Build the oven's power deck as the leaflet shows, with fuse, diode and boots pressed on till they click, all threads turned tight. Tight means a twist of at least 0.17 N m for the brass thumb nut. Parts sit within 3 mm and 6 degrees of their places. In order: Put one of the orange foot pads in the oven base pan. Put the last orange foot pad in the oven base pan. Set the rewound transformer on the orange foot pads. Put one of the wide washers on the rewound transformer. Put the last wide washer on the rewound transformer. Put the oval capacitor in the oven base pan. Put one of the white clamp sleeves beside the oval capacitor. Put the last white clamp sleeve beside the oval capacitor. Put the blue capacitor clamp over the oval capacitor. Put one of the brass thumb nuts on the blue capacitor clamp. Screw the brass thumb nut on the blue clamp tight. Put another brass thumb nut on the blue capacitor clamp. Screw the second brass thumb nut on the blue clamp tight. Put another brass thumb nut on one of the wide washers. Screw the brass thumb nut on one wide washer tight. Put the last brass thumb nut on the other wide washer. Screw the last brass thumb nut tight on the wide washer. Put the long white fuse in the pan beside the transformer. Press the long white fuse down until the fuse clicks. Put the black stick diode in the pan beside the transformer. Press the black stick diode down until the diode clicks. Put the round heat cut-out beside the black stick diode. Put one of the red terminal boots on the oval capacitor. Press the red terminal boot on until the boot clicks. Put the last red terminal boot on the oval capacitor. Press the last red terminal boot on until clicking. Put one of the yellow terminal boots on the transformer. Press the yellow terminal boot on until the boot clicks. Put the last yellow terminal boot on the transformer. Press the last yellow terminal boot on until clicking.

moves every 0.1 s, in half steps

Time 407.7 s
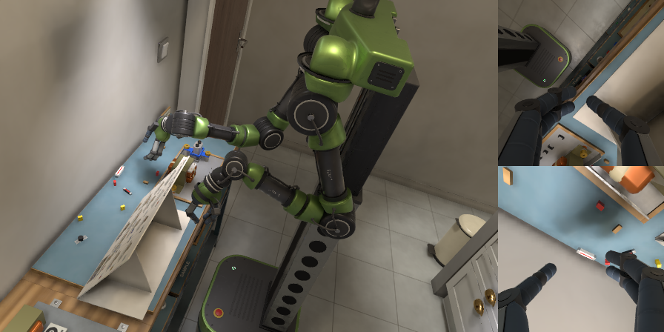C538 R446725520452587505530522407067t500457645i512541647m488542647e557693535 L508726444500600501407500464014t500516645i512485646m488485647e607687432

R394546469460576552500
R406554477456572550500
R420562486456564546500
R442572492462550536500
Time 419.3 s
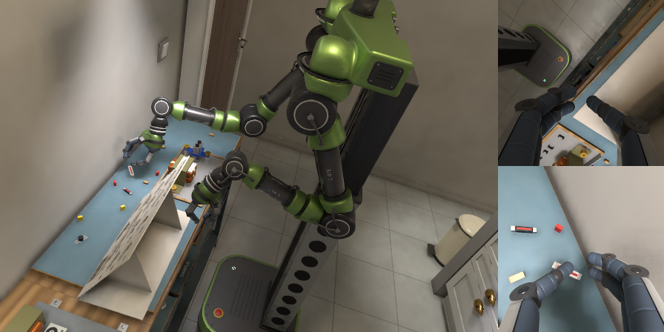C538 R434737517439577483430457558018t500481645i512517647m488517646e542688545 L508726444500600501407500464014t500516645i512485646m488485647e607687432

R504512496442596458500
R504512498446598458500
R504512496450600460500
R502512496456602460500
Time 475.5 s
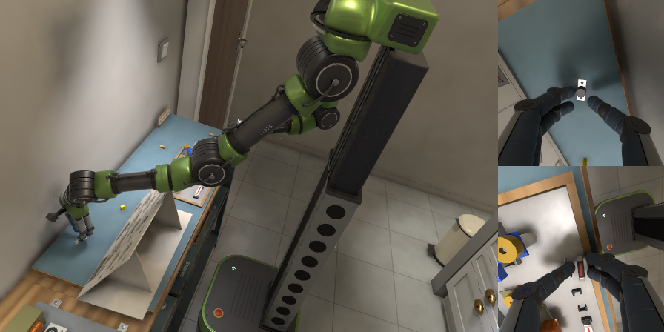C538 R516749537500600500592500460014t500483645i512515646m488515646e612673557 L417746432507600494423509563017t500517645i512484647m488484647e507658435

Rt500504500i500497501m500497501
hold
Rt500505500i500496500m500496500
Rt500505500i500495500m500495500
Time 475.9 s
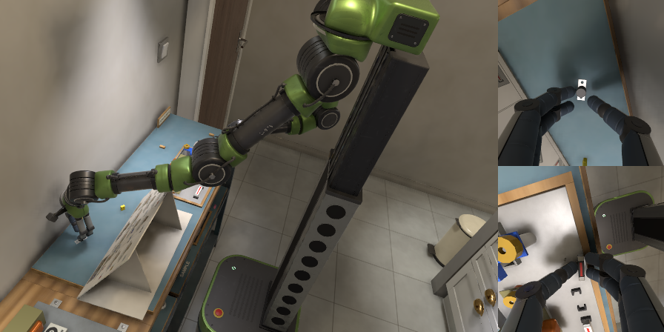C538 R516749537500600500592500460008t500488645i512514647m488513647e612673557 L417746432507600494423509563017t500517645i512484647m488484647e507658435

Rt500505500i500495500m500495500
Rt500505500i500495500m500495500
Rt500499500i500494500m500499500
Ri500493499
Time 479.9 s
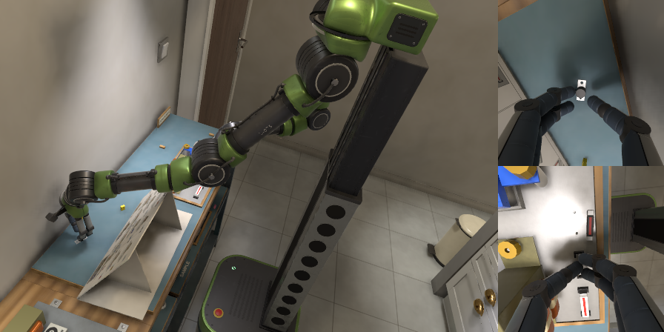C538 R509746524500600500597500475000t500492645i512507646m488508646e603675556 L416746432507600494423509563017t500517645i512484647m488484647e507658435

R538490558500510500500
R544492564500512500500
R540498558500512500500m500502500
R530504542
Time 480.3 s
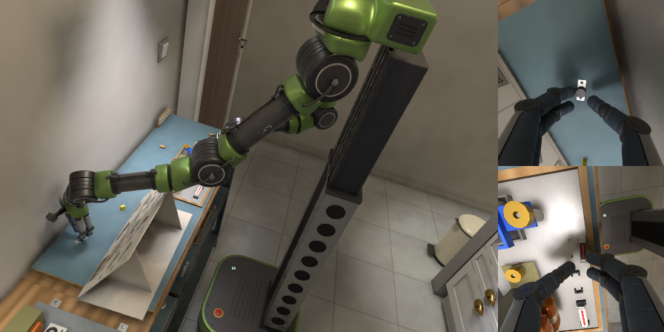C538 R514745533500600500595500469014t500483646i512515647m488515647e610673557 L416746432507600494423509563017t500517645i512484647m488484647e507658435

R520512526
R508518514
R504522506
R502522504
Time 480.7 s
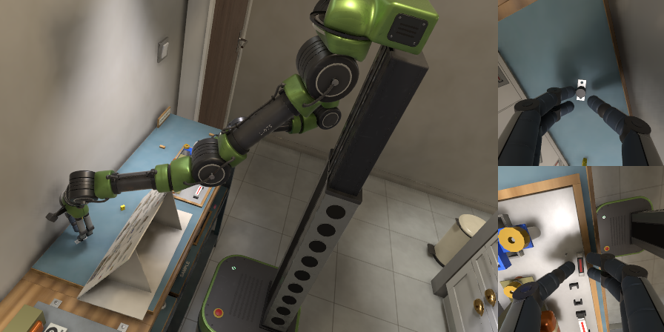C538 R516747536500600500595500467015t500483646i512516647m488515647e613672557 L416746432507600494423509563017t500517645i512484647m488484647e507658435

R502516500
R502512502500502502500
R500506500500500502500
R498504502500496502500
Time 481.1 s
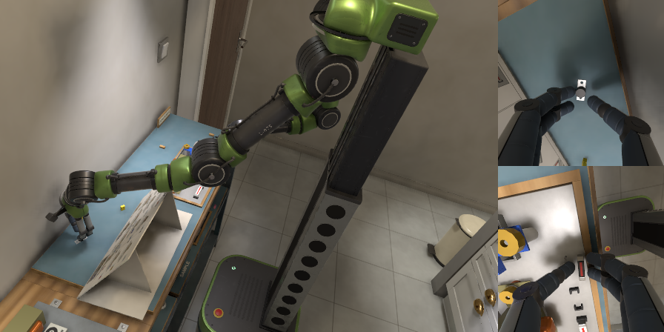C538 R516749536500600500594500467015t500483646i512516646m488516646e612673557 L416746432507600494423509563017t500517645i512484647m488484647e507658435

R494504502500490500500
R490504504500488500500
R486504506500488500500
R486504506500490502500i500497500
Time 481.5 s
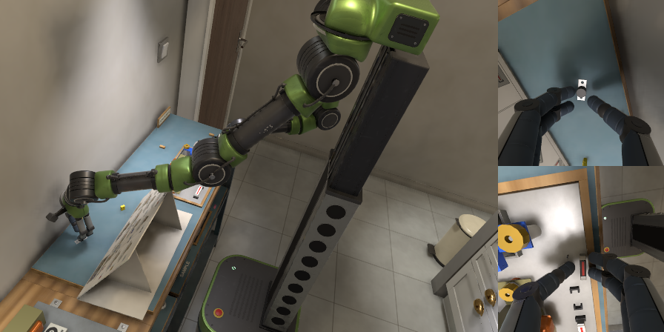C538 R515749537500600500596500472017t500483646i512520647m488516647e612673556 L417746432507600494422509563017t500517645i512484647m488484647e507658435

R488506506500492502500
R490506506i500492499
R494508504i500490498
R498508504i500487498
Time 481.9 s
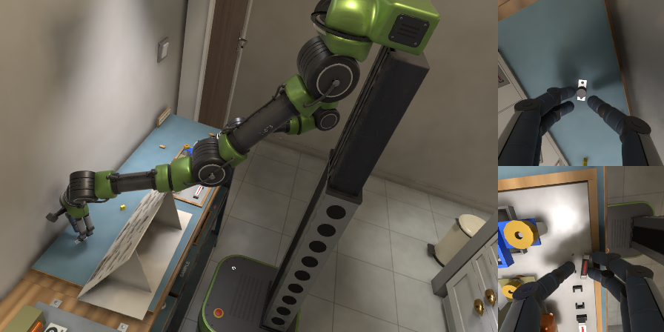C538 R514749537501600500597499475019t500483646i512523648m488516646e611673555 L417746432507600494422509563017t500517645i512484647m488484647e506658435

R502508502i500486497
Ri500484497
Ri500483497
Ri500490498
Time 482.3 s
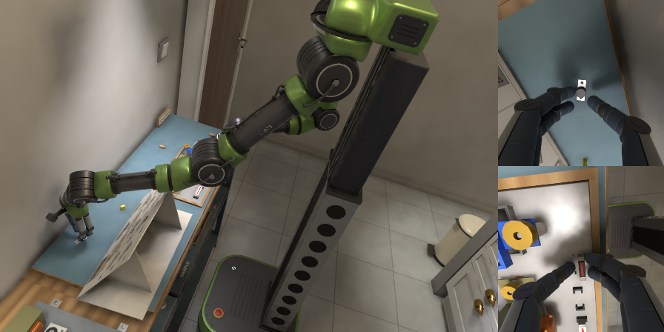C538 R513750537500600500597500475012t500484645i512511646m488516646e611673556 L416746432507600494423509563017t500517645i512484647m488484647e506658435

Rt500499500i500502501
Rt500498500i500506501
Ri500507501
hold
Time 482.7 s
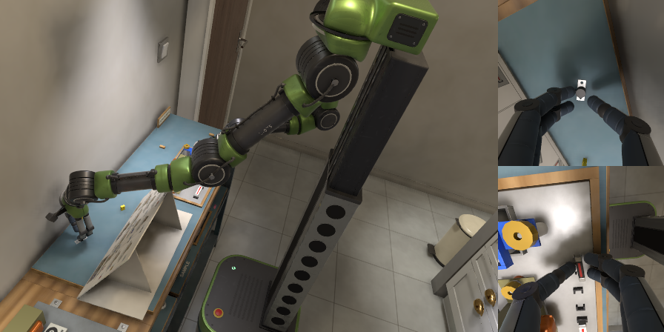C538 R514750537500600500597500475013t500484645i512513646m488515646e611673556 L416746432507600494422509563017t500517645i512484647m488484647e507658435

R500502502500496500500t500498501
R500502502500490500500
R498504502500486500500t500503501i500496501m500496501
Rt500504500m500496500
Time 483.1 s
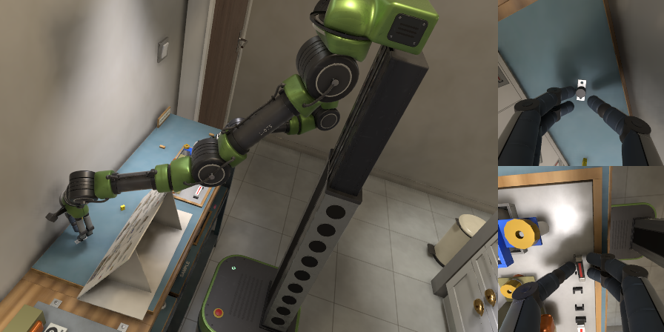C538 R513750537500600500598500479013t500484645i512515646m488515647e612673555 L416746432507600494423509563017t500517645i512484647m488484647e507658435

Rt500504500i500495500m500495500
Rt500505500i500494500m500495500
Rt500505500m500495500
Rt500501500i500499500m500499500
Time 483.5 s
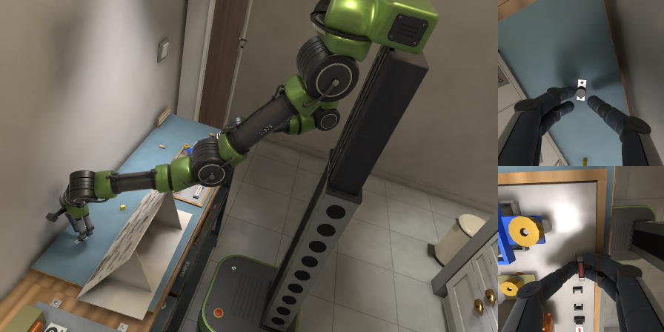C538 R513750537500600500598500481006t500488646i512511647m488511647e612673555 L416746432507600494423509563017t500517645i512484647m488484647e507658435

Rt500504498i500497498m500497498
Rt500505497i500496497m500496497
Rt500506497i500495498m500495498
hold
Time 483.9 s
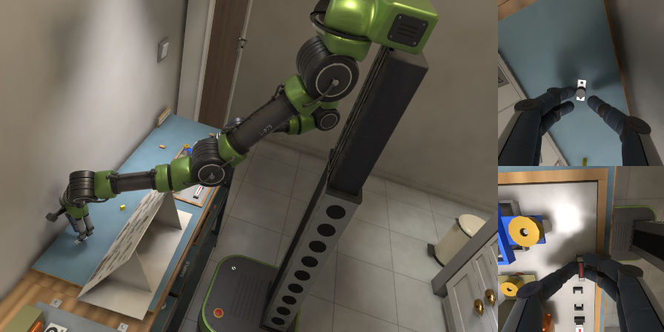C538 R513750537499600500598501481005t500489645i512511646m488510646e612673555 L416746432507600494423509563017t500517645i512484647m488484647e507658435

hold
R504492500
R502482498500500502500
R500464490498500508500
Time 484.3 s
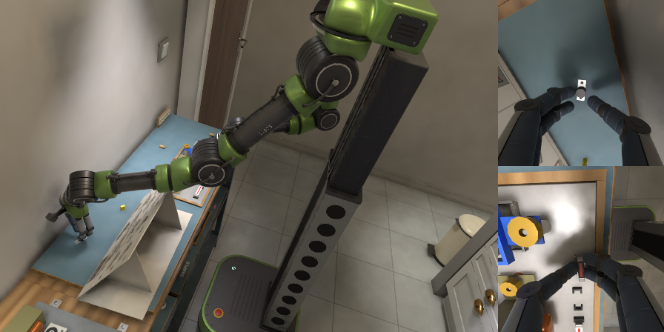C538 R513749537500600500598500481005t500488645i512511646m488510646e612673555 L416746432507600494422509563017t500517645i512484647m488484647e507658435

R494452474498502512500
R486456448496506512500
R478470426496510508500
R472494426500510498500
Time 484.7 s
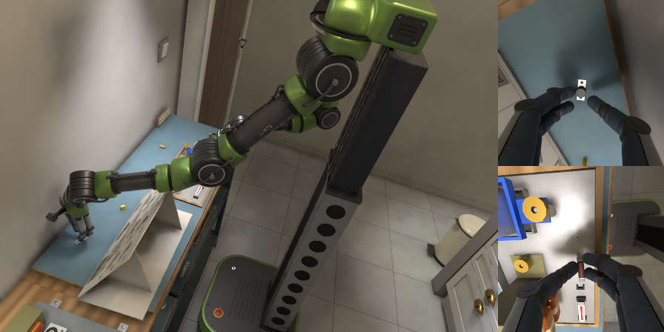C538 R511743531494600499598506479005t500488645i512511646m488510647e611673558 L416746432507600494422509563017t500517645i512484647m488484647e507658435

R474516440502508488500
R482528462
R492528482502502490500
R500520494
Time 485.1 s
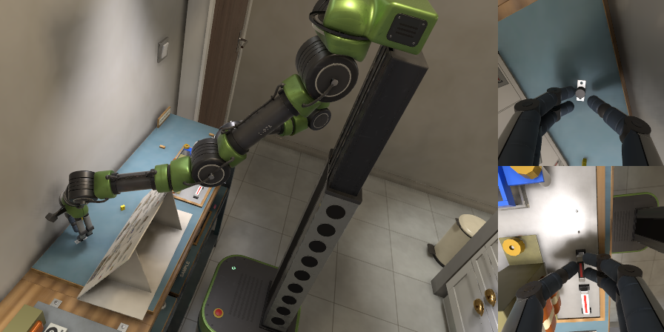C538 R508746523499600500597501476005t500488645i512511646m488510647e602675556 L416746432507600494423509563017t500517645i512484647m488484647e507658435

hold
hold
hold
hold
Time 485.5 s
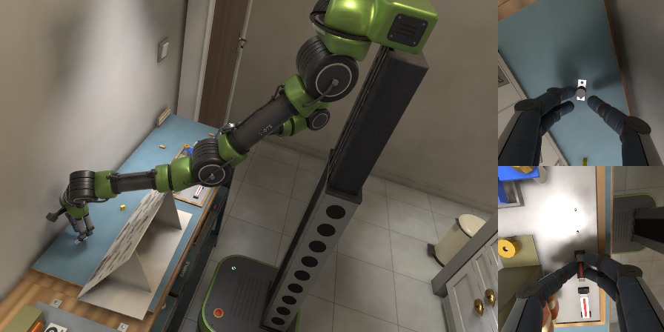C538 R508747523500600500597500476005t500488645i512511646m488510647e601675555 L417746432507600494422509563017t500517645i512484647m488484647e507658435

hold
hold
R502502500498500506500
R504504500496498510500
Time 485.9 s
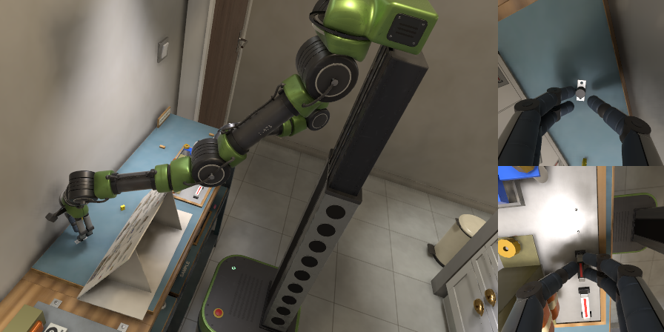C538 R508747523500600500597500476005t500488645i512511646m488510647e602675555 L416746432507600494423509563017t500517645i512484647m488484647e507658435

R504506500496498510500
hold
R502504500498498504500
R502504500
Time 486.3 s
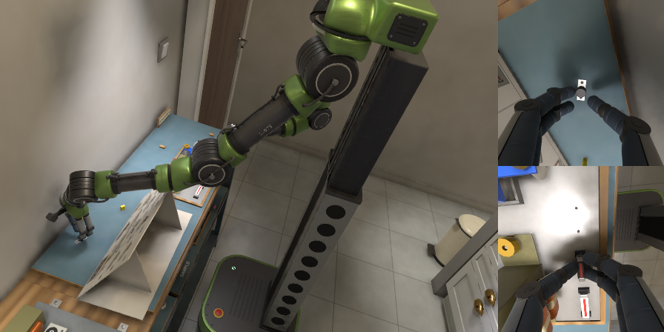C538 R508748523496600498597504477005t500488645i512511646m488510647e603674556 L416746432507600494422509563017t500517645i512484647m488484647e507658435

hold
hold
hold
R502500502
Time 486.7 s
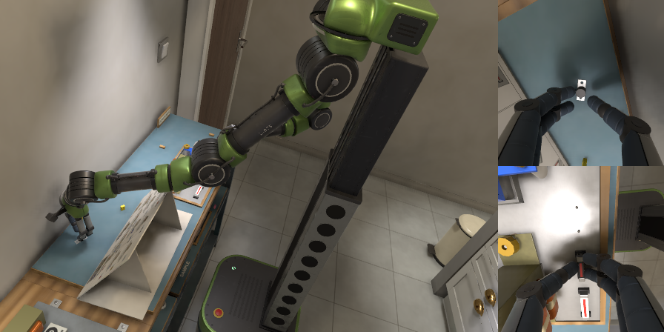C538 R508748523495600498597504477005t500489645i512511646m488510647e604674556 L416746432507600494423509563017t500517645i512484647m488484647e507658435

R502496502
R502494502
R502492500
hold
